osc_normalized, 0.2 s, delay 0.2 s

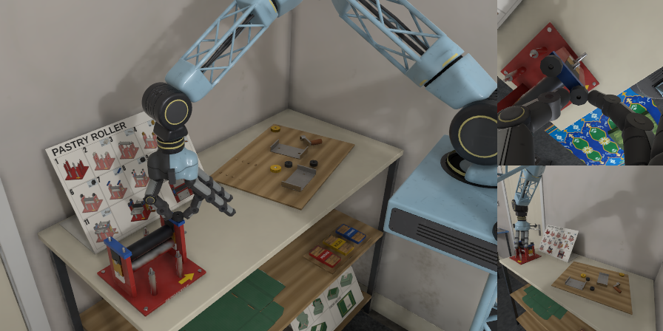R 620 384 1019, 0 0 -100, -74 -67 0, 24, tips 0 -26 176, 30 122 160, 0 20 178, -30 124 157. Camera -66 1014 1707, 51 -68 -52, -80 -60 -1

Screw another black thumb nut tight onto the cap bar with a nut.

[-0.002, -0.004, -0.001, 0.000, 0.000, -0.249, 0.92, 0.000, 0.000, 0.000, 0.000, -0.028, 0.024, 0.000, 0.000, 0.000, 0.000, -0.029, 0.020]
